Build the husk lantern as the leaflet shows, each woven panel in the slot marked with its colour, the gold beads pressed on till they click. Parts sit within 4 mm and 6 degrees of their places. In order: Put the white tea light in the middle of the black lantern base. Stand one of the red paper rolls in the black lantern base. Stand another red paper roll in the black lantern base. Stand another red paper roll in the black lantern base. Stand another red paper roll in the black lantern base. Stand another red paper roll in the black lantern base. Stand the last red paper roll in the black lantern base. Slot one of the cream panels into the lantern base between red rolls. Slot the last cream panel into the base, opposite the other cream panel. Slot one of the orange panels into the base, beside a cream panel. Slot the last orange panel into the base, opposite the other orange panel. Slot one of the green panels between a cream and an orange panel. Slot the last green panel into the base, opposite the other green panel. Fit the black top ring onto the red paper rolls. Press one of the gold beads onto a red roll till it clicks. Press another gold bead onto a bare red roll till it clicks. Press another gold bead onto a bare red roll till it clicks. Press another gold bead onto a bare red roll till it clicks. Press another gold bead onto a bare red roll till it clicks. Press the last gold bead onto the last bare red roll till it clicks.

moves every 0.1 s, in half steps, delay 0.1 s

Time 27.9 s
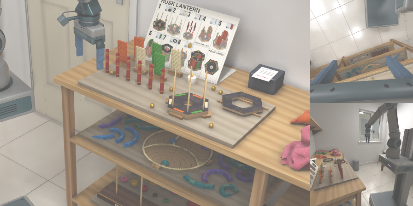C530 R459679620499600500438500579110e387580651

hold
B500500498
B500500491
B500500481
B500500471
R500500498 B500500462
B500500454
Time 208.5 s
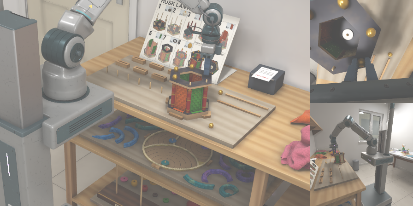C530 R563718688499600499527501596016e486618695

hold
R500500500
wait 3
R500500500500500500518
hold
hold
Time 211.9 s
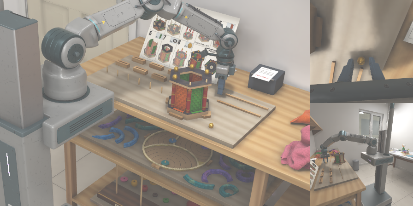C530 R582753713499600499528501596034e504656700

hold
hold
R500498498500500500466
hold
R500500500
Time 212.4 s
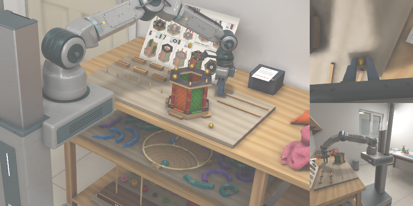C530 R582753713499600499528501596017e505656700

hold
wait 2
R500488500
R500472500
R498446496
R496424492e482452501
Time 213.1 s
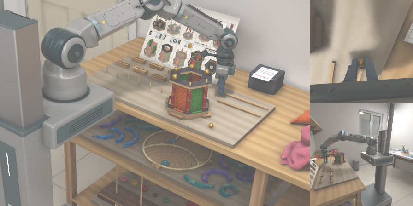C530 R582749713499600499528501596017e503652700

R491406484e478440499
R485402474e474432495
R481406461
R474412449
R468424435
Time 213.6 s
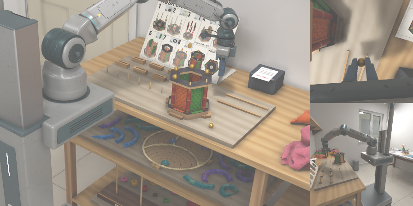C530 R578722705500600500528500596017e496633698

R461438423
R459452417e467436479
R457464415e469444477
R459474417e473450475
R461482419
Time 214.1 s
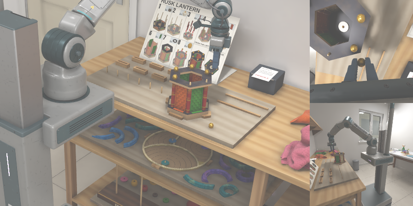C530 R568710686500600500528500596017e487615691

R468494429
R472508445
R483518469
R494522488
R500516498
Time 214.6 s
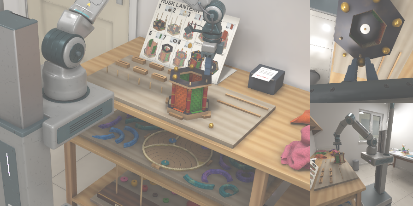C530 R561711671499600500528500596017e485611687

hold
hold
hold
R500508500
R500518500
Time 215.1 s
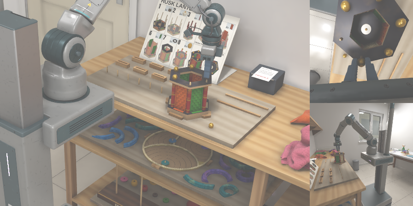C530 R561713671499600500528501596017e486611687

R500520500
R500518500
R500518500
R500518500
R500516500
